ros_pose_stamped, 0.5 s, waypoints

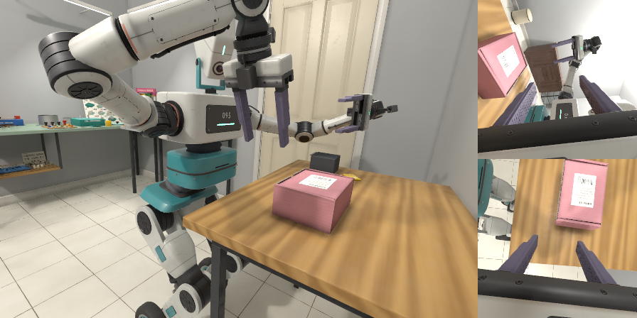R 426 -206 1022, 1 37 -93, 100 -2 0, 80. L 504 170 1071, -28 -96 -10, -3 -10 99, 90. Base. Camera 663 -648 1090, -55 80 -24, 81 58 5
right_pose: {position: {x: 0.4259, y: -0.2064, z: 1.0216}, orientation: {x: -0.703, y: -0.686, z: -0.137, w: 0.133}}
right_gripper: {position: 0.0796}
left_pose: {position: {x: 0.5036, y: 0.1696, z: 1.0706}, orientation: {x: 0.734, y: -0.104, z: -0.095, w: 0.664}}
left_gripper: {position: 0.0899}
base: {forward: 0.0000, left: 0.0000, turn_left: 0.000}

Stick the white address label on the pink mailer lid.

finished: true
